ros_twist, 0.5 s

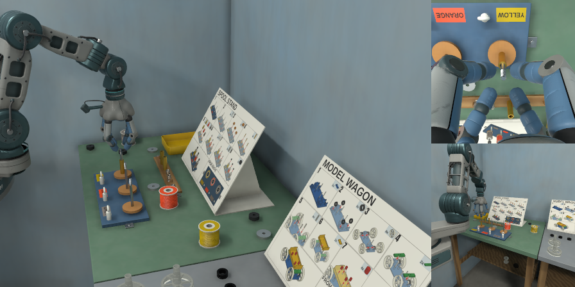R 513 155 936, 1 3 -100, 54 84 3, 32, tips 0 -26 158, 26 0 157, 0 26 158, -26 0 158. Base. Camera 698 -1315 1544, 8 92 -39, 100 -9 0

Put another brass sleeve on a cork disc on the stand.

twist: {linear: {x: 0.148, y: 0.115, z: 0.007}, angular: {x: -0.03, y: 0.00, z: 0.00}}
gripper: {position: 0.033}
thumb: {thumb_x: 0.000, thumb_y: 0.000, thumb_z: 0.000}
index: {index_x: 0.000, index_y: 0.000, index_z: 0.000}
middle: {middle_x: 0.000, middle_y: 0.000, middle_z: 0.000}
ring: {ring_x: 0.000, ring_y: 0.000, ring_z: 0.000}
cmd_vel: {linear: {x: 0.000, y: 0.000}, angular: {z: 0.000}}
